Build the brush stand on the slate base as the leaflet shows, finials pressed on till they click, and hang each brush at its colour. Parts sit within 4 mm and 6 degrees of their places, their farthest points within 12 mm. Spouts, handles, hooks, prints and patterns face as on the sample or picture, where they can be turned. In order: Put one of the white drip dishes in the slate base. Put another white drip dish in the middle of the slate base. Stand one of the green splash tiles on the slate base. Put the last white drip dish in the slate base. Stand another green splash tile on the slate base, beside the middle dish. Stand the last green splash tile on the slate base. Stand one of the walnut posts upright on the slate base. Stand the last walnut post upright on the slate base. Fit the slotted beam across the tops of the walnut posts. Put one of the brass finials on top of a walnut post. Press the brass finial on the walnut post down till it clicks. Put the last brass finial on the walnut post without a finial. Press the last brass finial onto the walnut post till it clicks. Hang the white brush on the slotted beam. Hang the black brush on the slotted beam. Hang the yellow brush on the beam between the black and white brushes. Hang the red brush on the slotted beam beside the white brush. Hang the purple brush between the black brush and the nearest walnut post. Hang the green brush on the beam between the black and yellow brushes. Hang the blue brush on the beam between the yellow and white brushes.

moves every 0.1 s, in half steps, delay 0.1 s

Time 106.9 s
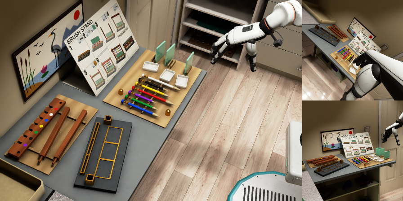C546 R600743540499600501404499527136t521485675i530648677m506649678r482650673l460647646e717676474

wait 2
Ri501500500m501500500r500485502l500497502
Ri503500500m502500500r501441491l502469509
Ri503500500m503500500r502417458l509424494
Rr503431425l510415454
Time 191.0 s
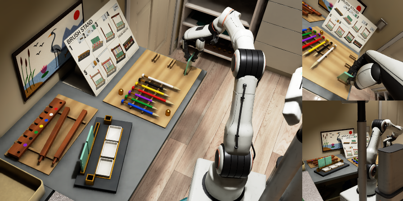C546 R568787600500600500413500549003t521552678i534576679m509577679r486557594l470555584e594700488

R500488498t503531487i496485494m499486492r500500496
R500472498i496484494m498485492r500500496l501501496
R495452495r500500496
R483436484r500501496l501501497
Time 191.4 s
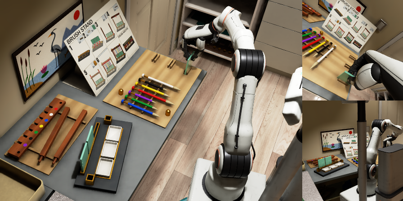C546 R568785600500600500413500549001t521555676i533577678m509577678r486557589l470557580e594700488

R463440464499498498500t504529488r500501496l500501497
R440464442497494495500
R425488428495492495500r500501496l500501497
R420494425495492495500
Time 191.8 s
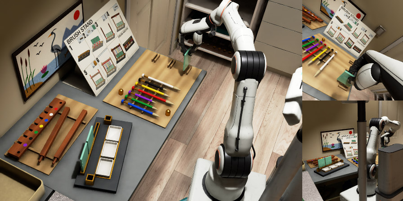C546 R561774593502600499412502547001t521555676i533577678m508577678r486557584l470558576e592696480

R418492422495492495500r500501497l500501497
R422494423497492495500
R422494423497492495500i497483493r499502498
R422494423495492495500
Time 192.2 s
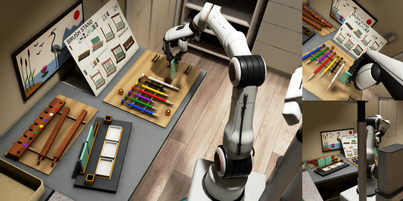C546 R543774577506600497410507542001t521555676i533577678m508577678r486558581l469559572e588692469

R422492425495494497500
R420494425495494497500
R422494425497492497500
R422494423497492497500
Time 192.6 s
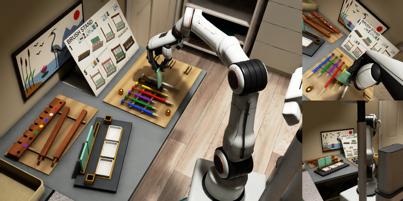C546 R526773560511599495408512537001t521555676i534577678m508577678r486560580l469559572e586690460

R422492423497492497500
R422494425495492495500
R422494425495494495500
R422494425497494497500
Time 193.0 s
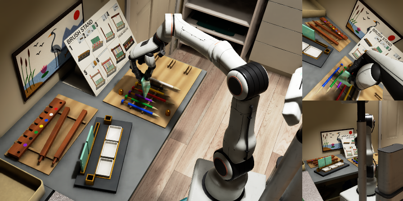C546 R508772544515599493406517531001t521555676i534577678m508577678r486560580l469559572e584689456

R424492426497492497500
R422494423495492497500
R424496426495492497500
R424494426497494497500
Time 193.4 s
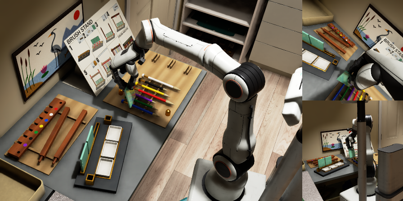C546 R491771527520598492406521526001t521555676i534577678m508577678r486560580l469559572e581689455

R422494425497494497500
R422494425497492497500
R424496426495492497500
R424496426495494497500
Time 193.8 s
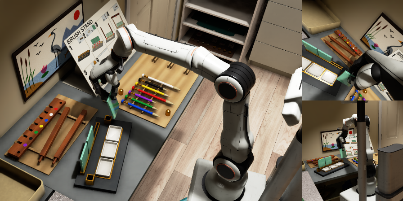C546 R474770511524597491405525520001t521555676i534577678m508577678r486560580l469559572e574691456

R431508438495494497500
R441530455495496495500
R461542476497498495500
R479538493497498497500
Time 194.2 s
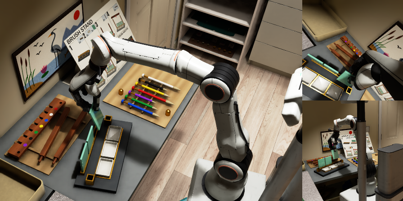C546 R458773497529595489406531515001t521555676i534577678m508577678r486560580l469559572e563694458

R495522503
R501508504
hold
hold
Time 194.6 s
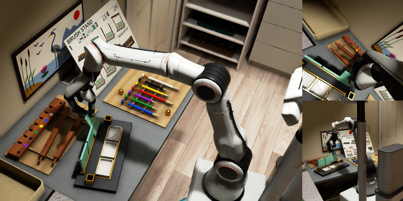C546 R455779497531594488406532513001t521555676i534577678m508577678r486560580l469559572e559696459

Rt503528489i496482493r500502499
hold
hold
hold
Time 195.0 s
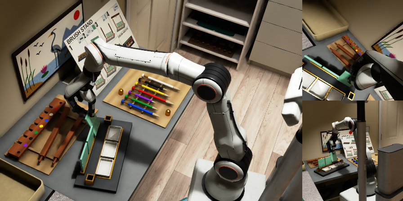C546 R455779497530594488406532514001t521555676i534576678m508577678r486561579l469559572e559696459

R504498501
R506498501
hold
hold
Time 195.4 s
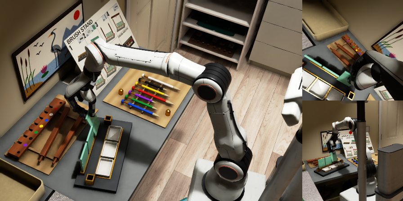C546 R455779497530594488406532514001t521554676i534576678m508577678r486561579l469559572e559696459

R502498500
hold
R502498500500502500500
R495504503501508496500
R488510505499512494500
R491510504
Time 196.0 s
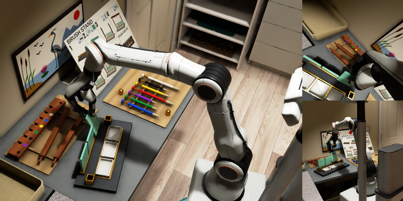C546 R455779497531594487407533516001t521554676i534576678m508577678r486561579l469559572e559696460

R498506501
R500502500
R498502501i495482492m500485493
R497502503
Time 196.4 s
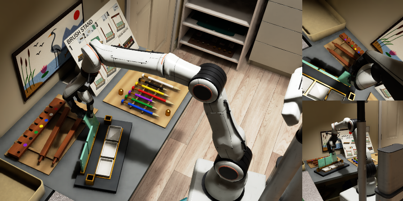C546 R453781498532594485408535519001t521554676i534576678m508577678r486561579l469559572e556697461

R499500504499502504500
R503496505501502506500
R509494506503500511500
R518496500506500518500
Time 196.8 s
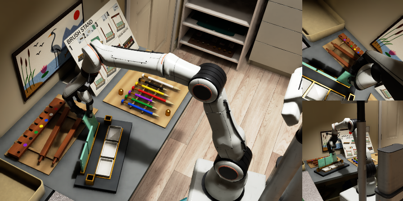C546 R453782499530594485408533520001t521554676i532576678m508577678r486561579l469559572e557697461

R528496495508500525500
R534500488511500531500
R539504485514500534500
R537512484511500530500
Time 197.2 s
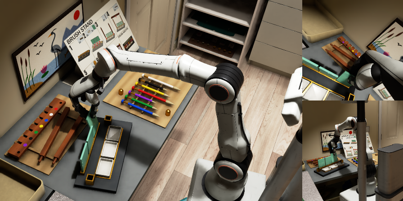C546 R456782498513599491403515521001t521554676i532576678m508577678r486561579l469559572e570691455

R528516488509500523500
R516510496
R507500498501500502500
hold
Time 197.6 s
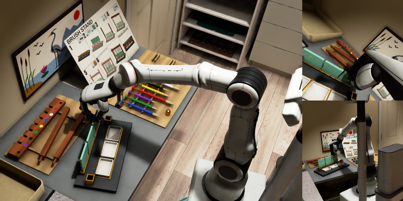C546 R461784496496600499402497521001t520554676i532576678m508577678r486561579l469559572e583689448

hold
hold
R502500500t502515495i499491496m500492496
Rt500501500i500499500m500499500
R502500500t500499500i500501500m500501500
